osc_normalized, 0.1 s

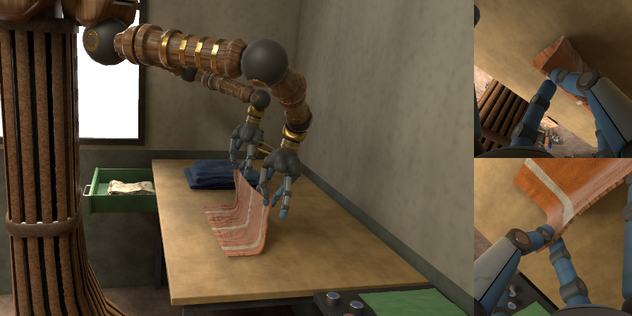R 592 -231 978, -25 0 -97, 97 0 -25, 0, tips 0 -11 182, 122 0 175, -2 6 182, -116 0 177. L 595 172 978, -25 0 -97, 97 0 -25, 0, tips 0 10 180, 116 0 177, -3 -10 181, -115 0 177. Base. Camera 100 -1510 1484, 27 93 -26, 96 -26 7

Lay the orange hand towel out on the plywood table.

[0.029, -0.004, -0.026, 0.001, 0.015, 0.001, 1.00, 0.000, 0.000, 0.000, 0.000, 0.000, 0.000, 0.000, 0.000, 0.000, 0.000, 0.000, 0.000, 0.035, 0.005, -0.033, 0.001, 0.020, 0.000, 1.00, 0.000, 0.000, 0.000, 0.000, 0.000, 0.000, 0.000, 0.000, 0.000, 0.000, 0.000, 0.000, 0.000, 0.000, 0.000]
